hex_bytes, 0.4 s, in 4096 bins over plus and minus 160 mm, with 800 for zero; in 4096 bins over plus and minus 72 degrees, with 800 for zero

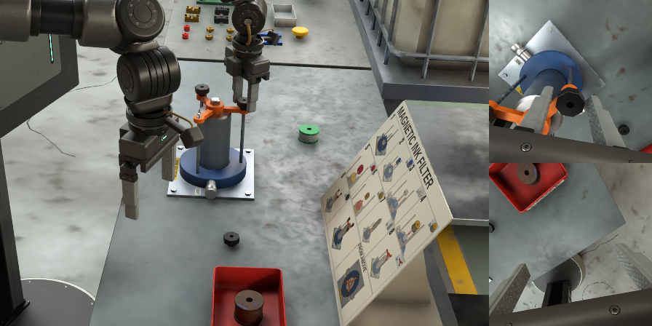R -117 664 967, 0 100 0, -38 0 -92, 110. L 39 750 1467, 0 100 0, 57 0 -82, 44. Base. Camera 947, 3 53 85, 100 -5 0

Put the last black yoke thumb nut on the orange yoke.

8008008008008008000007FE8037228007FF7E5987800800800
